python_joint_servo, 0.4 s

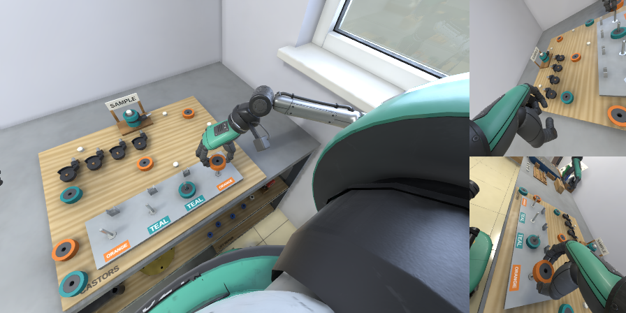R joints 4 67 -17 127 78 -57 -28, 363 -195 104, 0 1 -100, 45 89 1, 42, tips 15 17 125, 24 74 125, 7 74 125, -10 43 56, -22 42 51. L joints 51 65 -48 94 93 -61 -33, 519 288 155, -1 -1 -100, -64 77 0, 12, tips 17 -28 107, 17 -66 108, 7 -44 74, -10 -40 66, -22 -39 59. Torso joints 289. Base. Camera 95 -44 554, 45 -37 -81, -58 -82 5
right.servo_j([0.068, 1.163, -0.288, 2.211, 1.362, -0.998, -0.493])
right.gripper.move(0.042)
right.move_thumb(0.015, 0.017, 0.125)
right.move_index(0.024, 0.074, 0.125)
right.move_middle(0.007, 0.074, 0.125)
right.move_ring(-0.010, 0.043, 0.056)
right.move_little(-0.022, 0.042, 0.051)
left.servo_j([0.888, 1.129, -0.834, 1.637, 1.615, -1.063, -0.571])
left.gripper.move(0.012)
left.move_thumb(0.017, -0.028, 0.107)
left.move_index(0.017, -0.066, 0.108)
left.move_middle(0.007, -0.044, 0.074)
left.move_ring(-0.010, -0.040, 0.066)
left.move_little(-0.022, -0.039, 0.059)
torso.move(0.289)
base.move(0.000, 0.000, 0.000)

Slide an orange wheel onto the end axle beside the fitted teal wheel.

right.servo_j([0.060, 1.142, -0.313, 2.186, 1.338, -0.980, -0.515])
right.gripper.move(0.028)
right.move_thumb(0.016, 0.035, 0.121)
right.move_index(0.023, 0.065, 0.124)
right.move_middle(0.006, 0.066, 0.123)
right.move_little(-0.021, 0.041, 0.051)
left.move_index(0.018, -0.066, 0.108)
left.move_middle(0.007, -0.043, 0.073)
left.move_little(-0.021, -0.039, 0.059)
